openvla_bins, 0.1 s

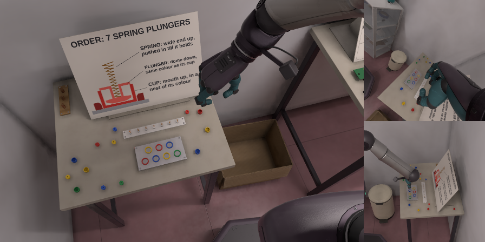R 84 -50 688, 2 47 88, -91 37 -17, 17, tips 17 24 106, 17 69 108, 6 44 75, -10 40 66, -22 39 60. Base. Camera 898, -2 -47 -88

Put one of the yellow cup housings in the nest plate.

128 128 128 128 128 128 45 128 128 128 128 128 128 128 128 128 128 128 128 128 128 128 141 138 128
